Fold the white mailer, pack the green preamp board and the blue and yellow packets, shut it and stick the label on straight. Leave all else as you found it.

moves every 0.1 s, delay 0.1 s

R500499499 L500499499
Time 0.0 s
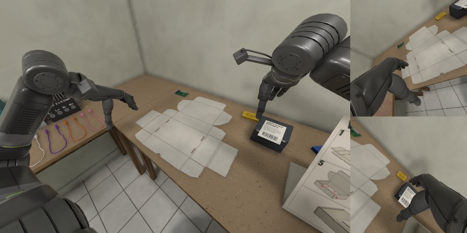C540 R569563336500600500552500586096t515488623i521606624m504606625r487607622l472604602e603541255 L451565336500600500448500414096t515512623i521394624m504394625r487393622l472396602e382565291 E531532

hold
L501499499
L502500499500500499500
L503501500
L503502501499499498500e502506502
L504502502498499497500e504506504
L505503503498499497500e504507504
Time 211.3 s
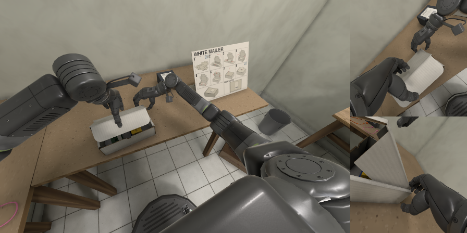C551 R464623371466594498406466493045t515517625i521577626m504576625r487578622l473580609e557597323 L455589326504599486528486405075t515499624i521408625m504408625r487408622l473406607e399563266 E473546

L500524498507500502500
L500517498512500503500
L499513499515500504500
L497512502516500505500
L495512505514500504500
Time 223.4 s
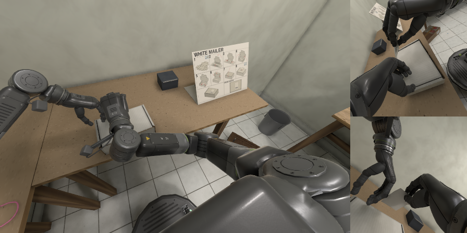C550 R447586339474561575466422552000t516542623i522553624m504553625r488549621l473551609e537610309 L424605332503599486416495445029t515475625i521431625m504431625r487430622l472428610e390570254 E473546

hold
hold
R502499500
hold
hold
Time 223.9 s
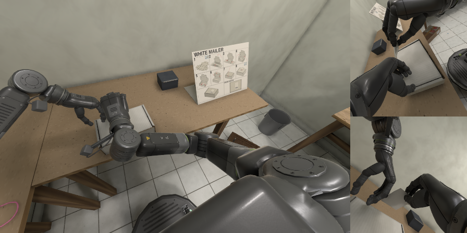C550 R447586339474561575466422552000t516542623i522553624m504553625r488549621l473551609e537610309 L424605332503599486416495445029t515475625i521431625m504431625r487430622l472428610e390570254 E473546

hold
R499510502
R498520505
R499527503
R501526499
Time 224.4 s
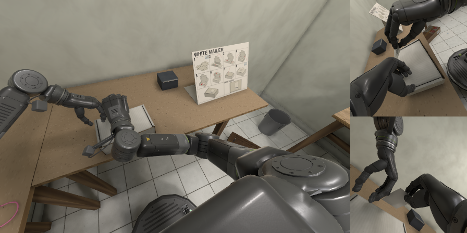C550 R446590340474561575466422552000t516542623i522553624m504553625r488549621l473551609e539611309 L424605332503599486416495445029t515475625i521431625m504431625r487430622l472428610e390570254 E473546

R504522494e509506494
R505517492
R506514490
R506512490499500500500
R506511490498500499500
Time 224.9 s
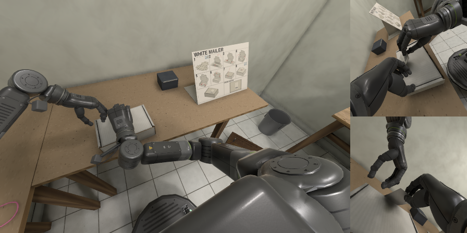C550 R448601338474561575466422552000t516542623i522553624m504553625r488549621l473551609e543615305 L424605332503599486416495445029t515475625i521431625m504431625r487430622l472428610e390570254 E473546

R506511491
R506510491498500499500
R506510490498500499500
R506510489498500499500
R506509489
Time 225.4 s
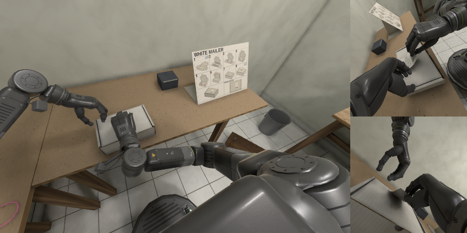C550 R450607333475564573464424554000t516542623i522553624m504553625r488549621l473551609e546617302 L424605332503599486416495445029t515475625i521431625m504431625r487430622l472428610e390570254 E473546

R505505493
R503501497
Re499498503
hold
hold
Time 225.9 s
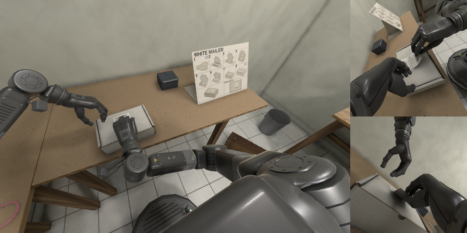C550 R452610330475564572464425555000t516542623i522553624m504553625r488549621l473551609e547618300 L424605332503599486416495445029t515475625i521431625m504431625r487430622l472428610e390570254 E473546

hold
R500499499500501500500 L516503508
R499499498500502500500 L531508516
R498499498500503500500 L539513520500501500500
L535514517
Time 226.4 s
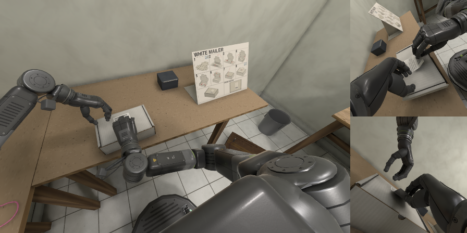C550 R452609330477564573465425555000t515542623i522553624m504553625r488549621l473551609e546618300 L430606335503599486416495445029t515475625i521431625m504431625r487430622l472428610e393571257 E473546

R499499499500501500500 L521515510e512504511
L507516503
Rt501510497i498491496m500495498 L498515499
L497513498
L497511498
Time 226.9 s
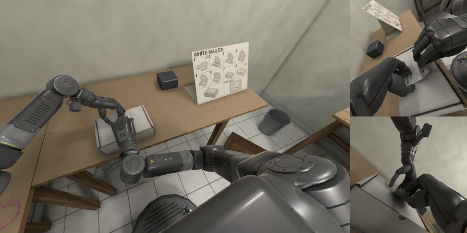C550 R451610330478565573466425556000t515542623i521552624m504553625r488549621l473551609e544619299 L438614340504599486416495446029t515475625i521431625m504431625r487430622l472428610e398574262 E473546

hold
Rt502512496i500490496l500499500
Li500499501m499498502r500499500
hold
Rt501506498i500495498m500497499
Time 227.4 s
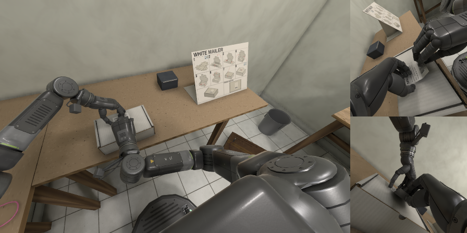C550 R451610330478564573466425556000t515541624i520552624m504553626r488549621l473550609e544619300 L438614341505599488416497446028t515475625i521432625m505432624r488431621l472428610e398575262 E473546

Rt499500500i499500500m500501500l500501500 Li500498501m499497502
Rt500499500i499501500r500501500l500502500
Rt500499500i500502500m500502500r500502500l500503500
Rt500499499i500503500m500503500r500503500l500503500 Lm499496503
Rt500498499i500504500m500503500r500504500l500503500
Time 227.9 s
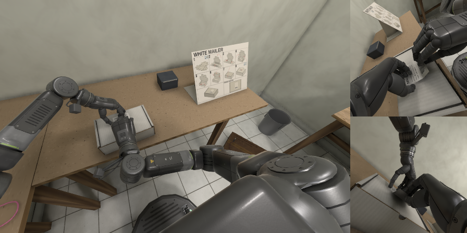C550 R451610330478564573466425556000t515539625i520553624m504554626r488550621l473552609e544619300 L438614341505599487416497446028t515475625i521432626m504432624r488430621l472428610e398575262 E473546

Rt500492500i500510501m500510500r500511500l499511500 Li500497501
Rt499488500i501511501m500511500r500514501l500514500
Rt499488499i501508501r499512501l500511500 Li500497500m498495503
Rt499492499l500507500 L497509498
Rt499495499
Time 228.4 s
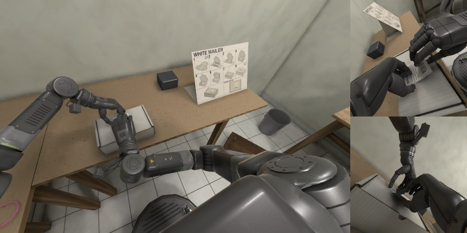C550 R451610330478564573466425556024t516526624i521565625m504566626r488564622l473566609e544619300 L438614341505599488416497446028t515475625i521432626m504432625r488430621l472428610e398575262 E473546

Li500497500
Rt499499500
Rt499500500 Lm499495503
R503499496t499502500
R506498492 Lm499494504
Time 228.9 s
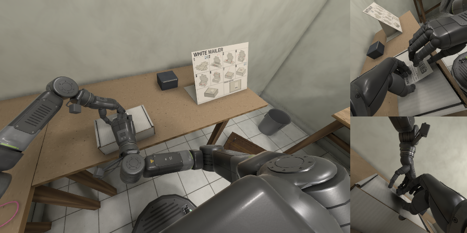C550 R451609330478564573466424556028t516523624i521566626m504567626r487567622l473569609e544619300 L438614341505599488416497446029t515475625i521429625m504431625r488430621l472428610e398575262 E473546

R512497489t498502500
R518494487 Li500500501
R525492494t500502501 Li500502500
R531488502e526497507 Lm499493504
R536483513e532491513
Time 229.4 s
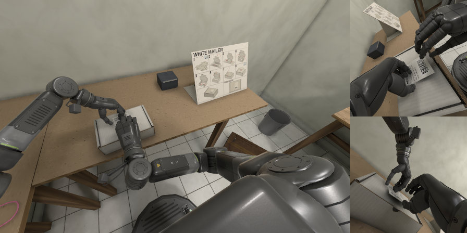C550 R457607326478564573466424556025t514526624i521566626m504567626r487567622l473569609e549620299 L438614341504599488416497446030t515475625i521429626m504431625r488430621l472428610e398575262 E473546

R540479524e538486518
R542475532e542481520
R541475534e544477520
R532479527e535479514
R517489514e519488507 Lm499492504
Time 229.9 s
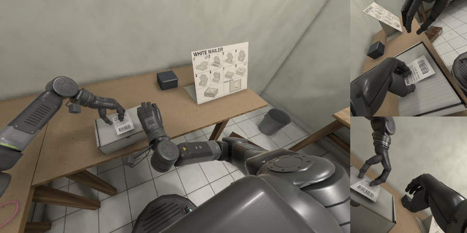C550 R477597337478565573466425556024t515527625i521566626m504567626r487567622l473569609e568612307 L438614341504599488416497446029t515475625i521430625m504432625r488430621l472428610e397575262 E473546

Re505497502
Lm499491504
hold
Lm499491504
hold
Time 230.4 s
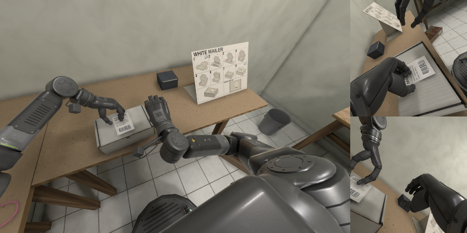C550 R482594341478564573466425556024t515527625i521566626m504567626r487567622l473569609e573609309 L438614341504599488416497446029t515475625i521430625m504431625r488430621l472428610e398575262 E473546

R498501501 Lm500491504
R498501502 Lm500490504
R498501502
hold
Lm499490504
hold
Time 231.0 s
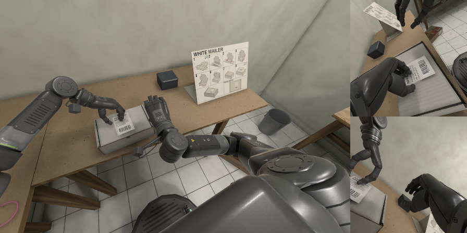C550 R481594341478564573466425556024t515527625i521566626m504567626r487567622l473569609e573609309 L438614341504599488416497446029t515475625i521430625m504431625r488430621l472428610e398575262 E473546

L498509498
L501501496499500502500
L505491494500500503500
L511490485m499491503
L514493476500500501500m500498500
L511503478m500506497
L504509488m501508497
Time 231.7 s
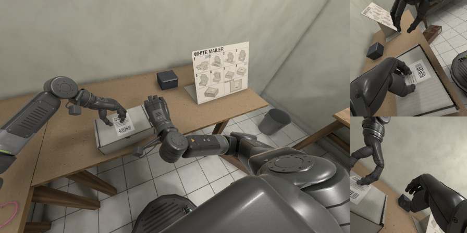C551 R482595341478565573466425556024t515527625i521566626m504567626r487567622l473569609e574609308 L441611335502599488416495446034t515475624i521430625m503422629r488430621l472428610e395575258 E473546

L499513496500500500500
L496511498m500503499
L498501496501500502500m500502500
L502491494503500504500e494493496
L509488486503500503500m500502501e491493493
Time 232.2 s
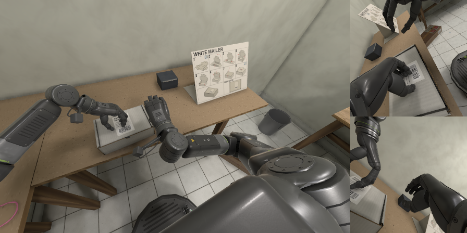C550 R481594341478564573466425556024t515527625i521566626m504567626r487567622l473569609e573609308 L442614332501599490416496446030t515475625i521430625m504430625r488430621l472428610e393577255 E473546

L514492478
L510503480m500499500
L504510489m500499500
L498512497
L497511498
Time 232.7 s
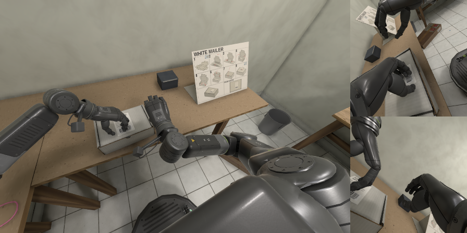C550 R482594341478564573466425556024t515527625i521566626m504567626r487567622l473569609e573609308 L446613325498600493416495446030t515475625i521430625m504431625r488430621l472428610e390577251 E473546

L496508498
hold
L497507499499500501500
L497507499
hold
R502499501t500496500i500504500m500503500r500504500l500503500 L495499498t500505500i500495500m499494502r500496500l500496500
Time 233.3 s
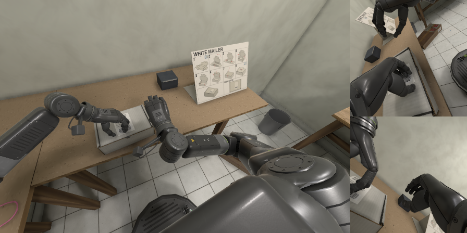C550 R481594341478564573466425556024t515527625i521566626m504567626r487567622l473569609e573609309 L446615325499600494416496446029t515475625i521431625m504431624r488430621l472428610e389578250 E473546

R507497504t500491500i500510500m500509500r500509500l500509500 L491478496499498501500t500511500i500488500m499486502r500490500l500490500
R512495506t500489500i500512500m500511500r500511500l500511500 L482460491501493500500t500512500i500487500m499483501r500489500l500489500
R515494507i500508500 L466457481505486498500i500493500m500491500
R516494506 L452468470506480497500m501499499
R515494506 L443473465507477496500e469487431
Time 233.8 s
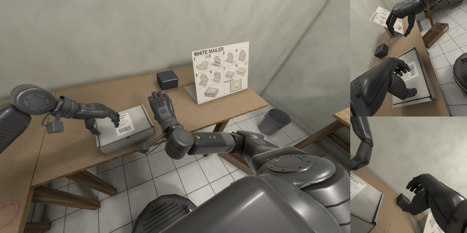C551 R486593343478565573466425556046t515517625i521578626m504578626r487578622l473580610e578607308 L436602320501600498424499435056t515487625i521418625m503415626r488418622l472416610e384573243 E473546

R514494506 L442474466508476495500m500502500
R515495508 L443475467508476495500m500501500
R514496507 L453480471506480497500
L473487483504489499500
R503498501
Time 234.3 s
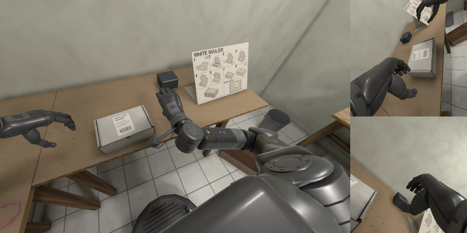C550 R493591348478564573466425556047t515516625i521578626m504578626r487578622l473581610e588601309 L410591306506599512454514412055t515488625i521418625m504418625r488418621l472416610e373567210 E473546

hold
hold
hold
hold
R501499499
R502499498
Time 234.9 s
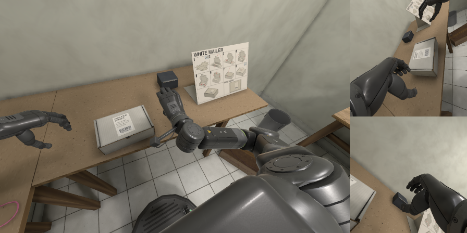C550 R494591348478564573466425556047t515516625i521578626m504578626r487578622l473581610e588601309 L409590305506599513454514412055t515488625i521418625m504418625r488418621l472416610e373566207 E473546

hold
hold
hold
hold
hold
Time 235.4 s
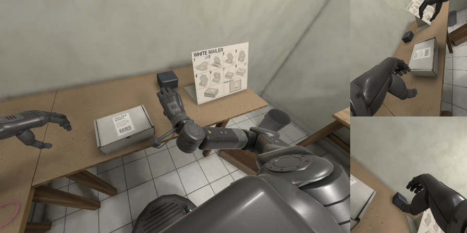C550 R494591347478564573466425556047t515516625i521578626m504578626r487578622l473581610e589601309 L409591305506599513454514412055t515488625i521418625m504418625r488418621l472416610e373566207 E473546

hold
hold
hold
hold
hold
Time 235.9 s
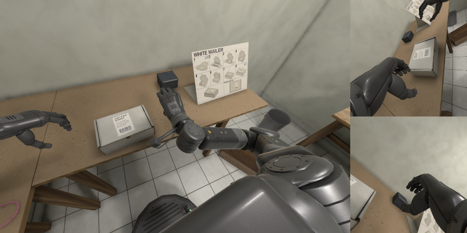C550 R494591347478564573466425556047t515516625i521578626m504578626r487578622l473581610e589601309 L409591305506599513454514412055t515488625i521418625m504418625r488418621l472416610e373566207 E473546

done
